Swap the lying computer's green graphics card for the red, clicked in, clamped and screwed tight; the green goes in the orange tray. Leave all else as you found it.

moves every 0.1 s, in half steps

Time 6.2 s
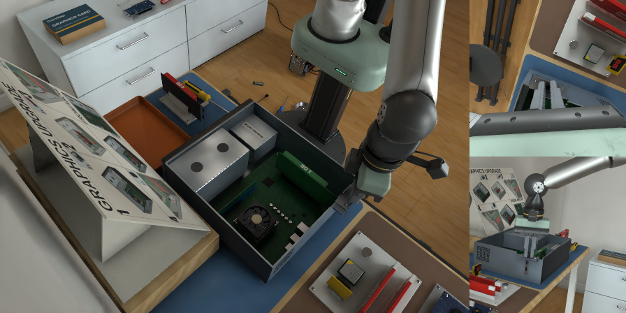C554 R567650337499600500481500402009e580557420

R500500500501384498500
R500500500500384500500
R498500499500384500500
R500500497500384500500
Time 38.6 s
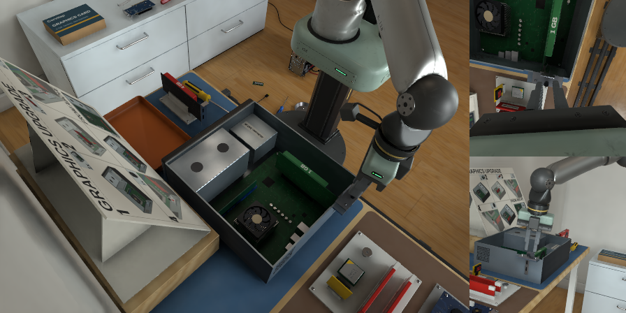C554 R566645339486599497544509589018e559558424

R497496513500434541500
R499498514499428546500
R500496513497426547500
R501496511499426546492
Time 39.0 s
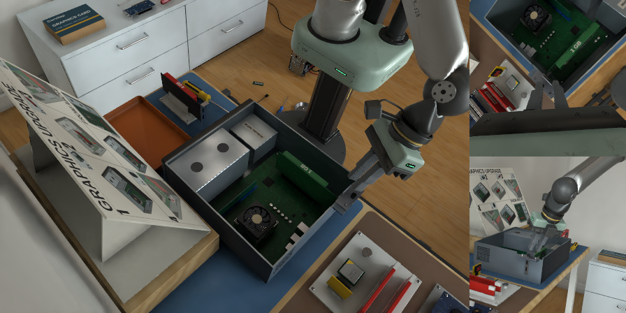C554 R566644341459589480486515598018e567550429

R504496511500428544500
R504496511500434541500
R505496509498440537500e517474527
R505498507499452530500
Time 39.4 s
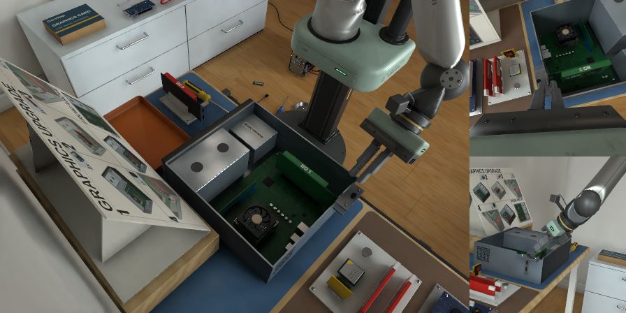C554 R567643344450575457439505579009e573543435

R505498504499468520500
R504498501498482512500
R499500502499492504500
hold
